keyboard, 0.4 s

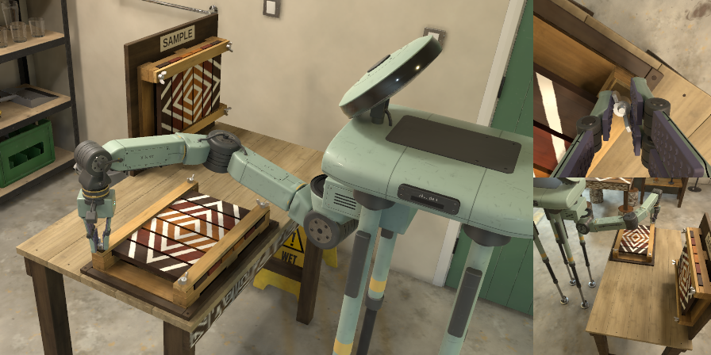R -361 909 1212, 0 100 0, -100 0 -8, 15. Base. Camera 1006, 4 49 87, 100 -7 0

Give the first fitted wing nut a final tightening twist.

> a4 w1 e39 x15
